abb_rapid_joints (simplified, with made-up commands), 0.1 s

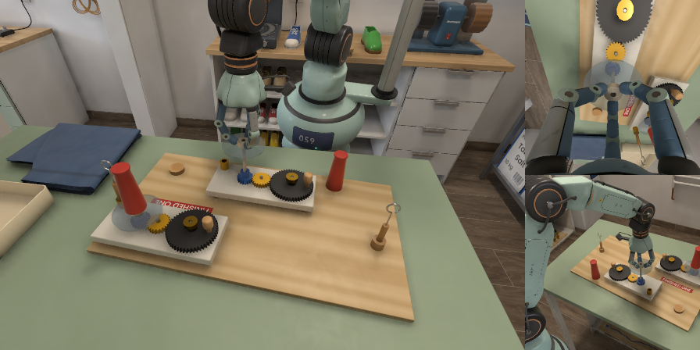R joints 14 12 101 3 56 -1, 437 -108 978, 0 0 -100, 97 -24 0, 21, tips 0 -17 146, 16 10 146, -17 10 146. Torso joints 212. Base. Camera 924 84 1318, -73 -22 -65, -30 95 1
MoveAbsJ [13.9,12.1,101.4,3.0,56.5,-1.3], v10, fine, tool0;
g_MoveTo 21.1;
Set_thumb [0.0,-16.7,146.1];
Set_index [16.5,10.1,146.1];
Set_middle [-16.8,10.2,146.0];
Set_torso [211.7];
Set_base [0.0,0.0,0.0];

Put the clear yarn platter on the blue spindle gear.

MoveAbsJ [13.9,12.4,101.7,3.0,55.9,-1.3], v30, fine, tool0;
g_MoveTo 6.7;
Set_thumb [0.0,-1.8,139.0];
Set_index [-1.7,-1.4,135.8];
Set_middle [0.7,-0.3,136.4];
Set_base [0.0,-0.1,0.0];
